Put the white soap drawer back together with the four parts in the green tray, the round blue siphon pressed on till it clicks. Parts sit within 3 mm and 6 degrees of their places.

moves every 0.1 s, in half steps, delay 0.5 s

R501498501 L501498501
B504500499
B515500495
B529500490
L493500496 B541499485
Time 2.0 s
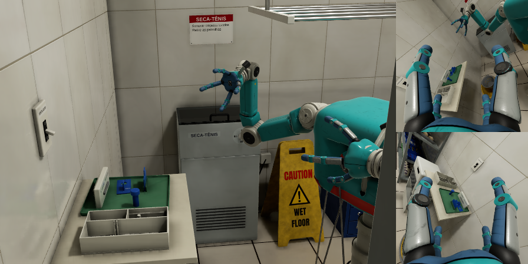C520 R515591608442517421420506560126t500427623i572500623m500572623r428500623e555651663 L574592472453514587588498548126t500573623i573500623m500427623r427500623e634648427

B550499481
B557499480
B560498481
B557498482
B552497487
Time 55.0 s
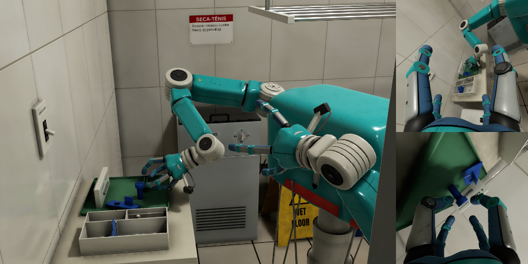C520 R461642536415553506448415505045t500471623i529500623m500529623r471500623e480581592 L531575448451513586587497550126t500573623i573500623m500427623r427500623e599627402

R479488490467532471500t500504500i496500500m500496500r504500500
R479490490469532472500t500501500i499500500m500500501r501500500
R479490490470530471500t500504499i494500499m500495499r506500499
R480490492469530469500t500501500i498500500m500498500r502500500
R480490492467530471500t500503499i496500499m500495498r504500499
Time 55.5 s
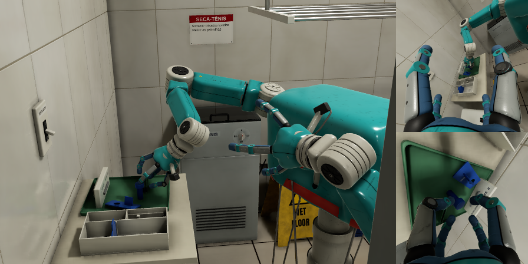C520 R457640533435575510434437541040t500474623i527500623m500527623r473500623e480579596 L531575448451513586587497550126t500573623i573500623m500427623r427500623e599627402

R480490492469530472500t500500501i500500501m500499501r499500501
R480490492470530471500t500502499i496500499m500496499r504500499
R480490492471528472500t500499501i501500501m500501501r499500501
R486494494476522479500
R491494497484514487500
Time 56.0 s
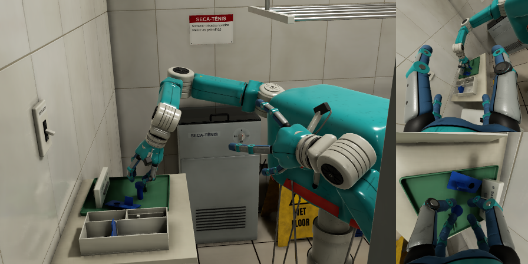C520 R452638530461592501439473575032t500477623i522500622m500523623r478500622e481581600 L531575448451513586587497550126t500573623i573500623m500427623r427500623e599627402

R497496500493508493500
hold
hold
R500516497
R499536493499498501500
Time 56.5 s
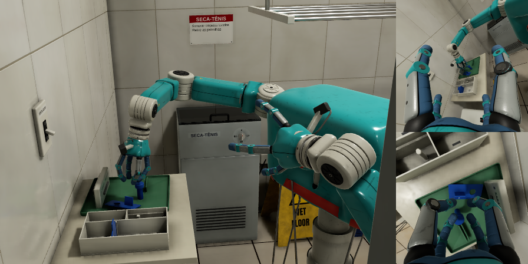C520 R447636528481597484457507590031t500477623i522500623m500522623r478500623e481584604 L531575448451513586587497550126t500573623i573500623m500427623r427500623e599627402

R496550490
R494554489t500503500i497500500m500497500r503500500e496522487
R494546492t500510496i486500494m500487494r514500494e497516489
R497530494t500503500i498500500m500498500r502500500
R499514499t500510495i485500493m500486493r515500493
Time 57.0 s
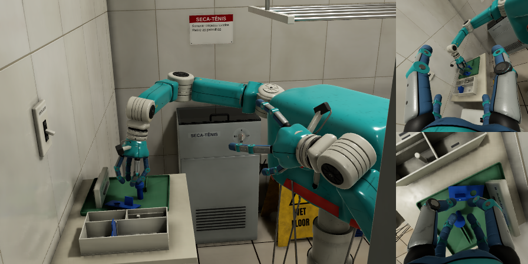C520 R446639527483597482460509591032t500477623i522500623m500522623r478500623e481585604 L531575448451513586587497550126t500573623i573500623m500427623r427500623e599627402

R500502500t500497502i505500503m500505503r495500503
Ri505500502r495500502
Rt500499503i507500504m500503504r497500504
Rt500503501i503500501m500498501r502500501
Rt500505500m500495500r504500500
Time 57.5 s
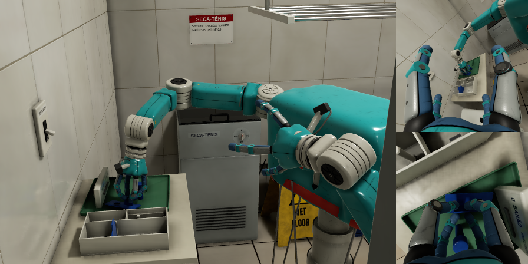C520 R445651525483597482459510591019t500483622i515500621m500516621r485500621e480590601 L531575448451513586587497550126t500573623i573500623m500427623r427500623e599627402

Rt500506500m500495500r506500500
Rt500505500m500495500r505500500
Rt500505500m500495500r505500500
Rt500504500m500494500r506500500
Rt500500499m500494499r501500499
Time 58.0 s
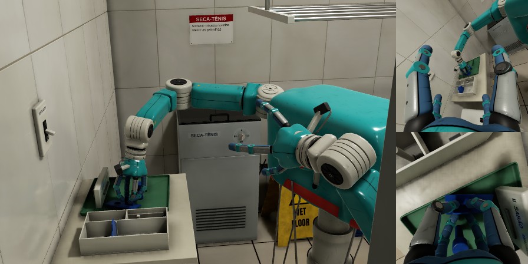C520 R445651524483597482459510591018t500485623i518500623m500516623r485500623e480591601 L531575448451513586587497550126t500573623i573500623m500427623r427500623e599627402

Rt500503498i499500499m500497498r503500498
Rt500520487i476500486m500476482r526500481
Rt500533472i459500464m500462459r541500458
Rt500538459i457500450m500459441r544500438
Rt500536460i461500455r543500439
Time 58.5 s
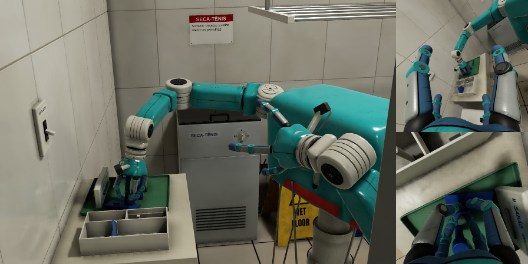C520 R445651524483597482459510591007t500490624i518500623m500510624r490500624e480591601 L531575448451513586587497550126t500573623i573500623m500427623r427500623e599627402

Rt500535462i462500456
hold
Rt500535463i462500457
hold
R503494500
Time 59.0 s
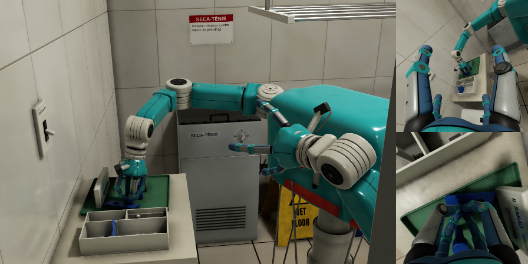C520 R445651524483597482459510591000t500493622i510500619m500507622r493500622e480591601 L531575448451513586587497550126t500573623i573500623m500427623r427500623e599627402

R509478503
R514458500
R517442486503494500500
R519438466507484499500
R532452447513476498500
R546468436516472498500
R554476430518468498500
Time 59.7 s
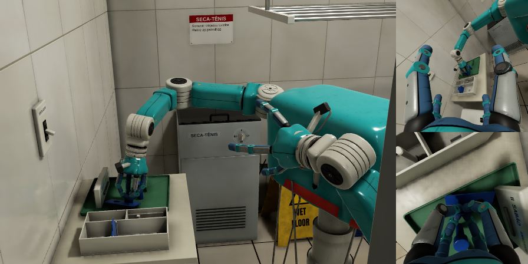C520 R446648525483597482459510591000t500493622i510500619m500507622r493500622e480590601 L531575448451513586587497550126t500573623i573500623m500427623r427500623e599627402

R556476429518468498500
R554480433517470500500
R552486439516470498500
R536504457510480498500
R520518477506490500500t499535463i462501458m499458440
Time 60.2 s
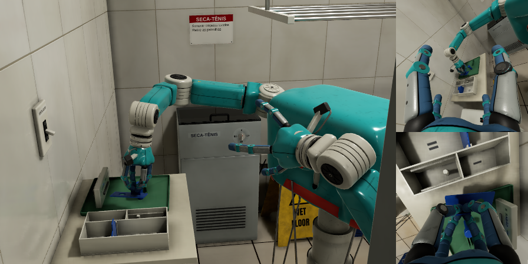C520 R454637512487598488442502582000t500493622i510500619m500507622r493500622e479584590 L531575448451513586587497550126t500573623i573500623m500427623r427500623e599627402

R507516493
hold
Rt499535463i463501458m499458440r542500438
R501498501t499535463i463501458m499458440
R501498501t499535463i463501459m499458440
